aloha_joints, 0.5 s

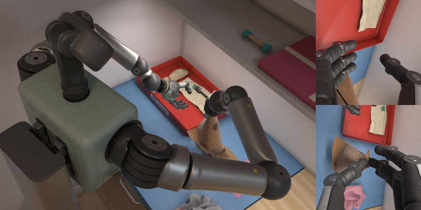R joints 63 47 -65 116 -63 -26 136, 574 -92 306, 46 42 -78, 86 -1 50, 0, tips 0 -11 145, 23 19 146, 0 7 146, -23 20 146. L joints 84 36 -123 100 -12 -36 -52, 649 96 176, 67 -28 -69, 72 0 70, 40, tips 0 30 145, 23 -28 147, 0 -28 147, -23 -29 146. Torso joints 890. Base. Camera -284 -606 1349, 50 47 -73, 69 -73 1
[1.468, 0.620, -2.139, 1.742, -0.208, -0.625, -0.914, 0.32, 0.000, 0.030, 0.145, 0.023, -0.028, 0.147, 0.000, -0.028, 0.147, -0.023, -0.029, 0.146, 1.101, 0.829, -1.137, 2.028, -1.095, -0.455, 2.378, 0.00, 0.000, -0.011, 0.145, 0.023, 0.019, 0.146, 0.000, 0.007, 0.146, -0.023, 0.020, 0.146, 0.890, 0.000, 0.000, 0.000]

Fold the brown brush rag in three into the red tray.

[1.417, 0.727, -2.076, 1.747, -0.145, -0.407, -0.742, 0.31, 0.000, 0.029, 0.145, 0.023, -0.028, 0.147, 0.000, -0.028, 0.147, -0.023, -0.029, 0.146, 1.096, 0.829, -1.140, 2.026, -1.088, -0.458, 2.372, 0.00, 0.000, -0.008, 0.144, 0.023, 0.019, 0.146, 0.000, -0.001, 0.142, -0.023, 0.020, 0.146, 0.892, 0.000, 0.000, 0.000]
